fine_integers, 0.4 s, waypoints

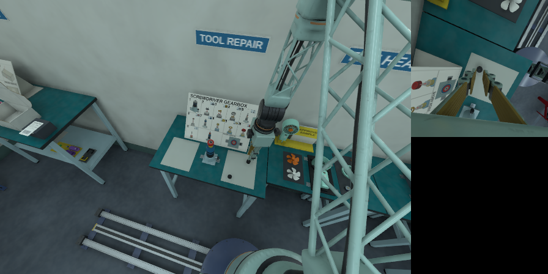R 578 123 88, 0 0 -100, -96 -27 0, 22. Camera 52 231 864, 58 18 -79, 29 -96 0
57806,12297,8803,-24986,18995,54,2209

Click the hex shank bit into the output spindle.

57828,12229,4333,-25074,18946,-28,2209
